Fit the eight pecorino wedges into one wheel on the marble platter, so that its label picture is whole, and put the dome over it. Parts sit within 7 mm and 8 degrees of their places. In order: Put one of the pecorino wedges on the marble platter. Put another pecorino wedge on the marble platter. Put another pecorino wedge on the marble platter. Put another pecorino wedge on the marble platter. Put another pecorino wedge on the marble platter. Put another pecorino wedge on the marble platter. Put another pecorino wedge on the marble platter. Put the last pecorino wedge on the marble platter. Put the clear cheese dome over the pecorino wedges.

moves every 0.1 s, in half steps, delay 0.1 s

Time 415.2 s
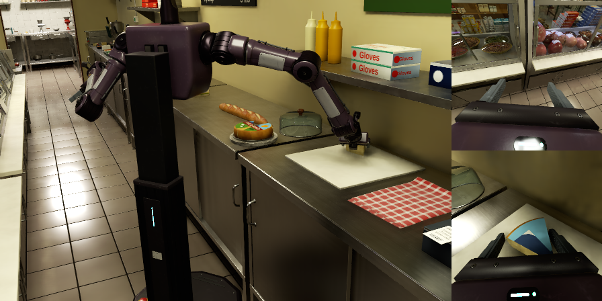C519 R633659724530554578593500464095e567561658 L311606786418557495494500600089e354600705

hold
hold
R500496500500500500476
hold
hold
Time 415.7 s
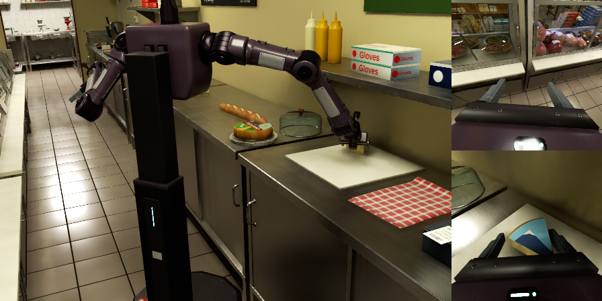C519 R633658724530554578593500464095e567560658 L311606786418557495494500600089e354600705

hold
hold
hold
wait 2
R496480499
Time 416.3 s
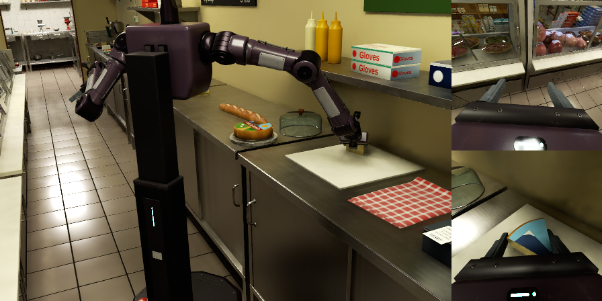C519 R633658724530554578593500464078e567560658 L311606786418557495494500600089e354600705

R496462499
R491442498
R478432495500502500500
R451434493500506500500
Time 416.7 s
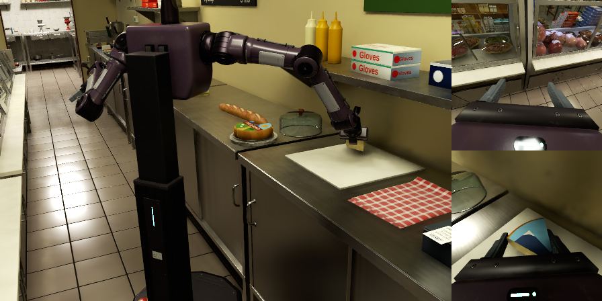C519 R632652724530554578593500464078e567554652 L311606786418557495494500600089e354600705

R424446491500508500500
R409468489500508500500
R405486488502508500500
R403498488502508500500
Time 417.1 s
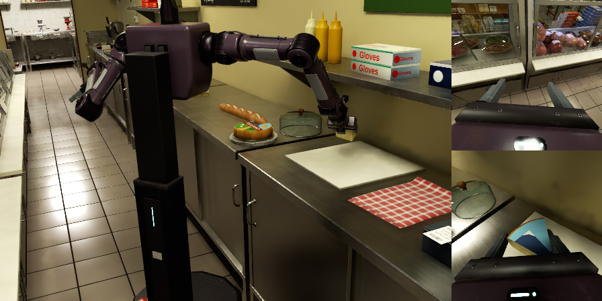C519 R618641722535555576591500458078e560543636 L310606786418557495494500600089e354600705

R403502488500510500500
R402504486500510500500e485494481
R402506486500510500500e495494495
R408506487502508500500e506498509
